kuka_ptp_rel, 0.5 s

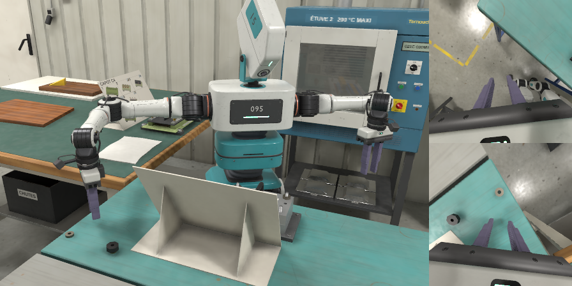R joints 115 88 -115 84 -88 91 -112, 376 -586 959, -1 1 -100, -95 -32 0, 41. L joints 104 92 -88 126 -81 103 -128, 310 399 1028, 1 0 -100, 28 -96 0, 36. Torso joints 387. Base. Camera 1473 -348 1622, -92 13 -37, 14 99 1

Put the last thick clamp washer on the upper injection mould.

R: PTP_REL {A1 -6.40, A2 -12.53, A3 -6.20, A4 -27.21, A5 10.50, A6 -8.35, A7 -15.02}
L: PTP_REL {A1 -0.07, A2 0.08, A3 -0.06, A4 0.06, A5 -0.09, A6 -0.12, A7 -0.03}
